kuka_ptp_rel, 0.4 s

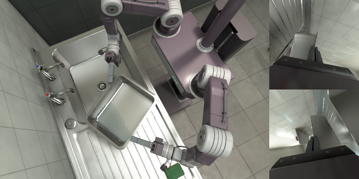R joints 20 63 120 98 86 -84, 457 -57 208, 47 88 -7, -18 2 -98, 2. L joints 48 61 108 86 82 -73, 478 263 211, 70 -70 -15, 18 -2 98, 2. Torso joints 811. Camera 473 276 1090, -12 -26 -96, -90 43 0

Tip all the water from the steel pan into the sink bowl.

R: PTP_REL {A1 16.25, A2 -6.20, A3 5.58, A4 -11.97, A5 -5.99, A6 14.44}
R: GRIP(0.2)
L: PTP_REL {A1 -12.38, A2 -12.06, A3 8.85, A4 0.41, A5 -11.44, A6 14.27}
L: GRIP(0.2)
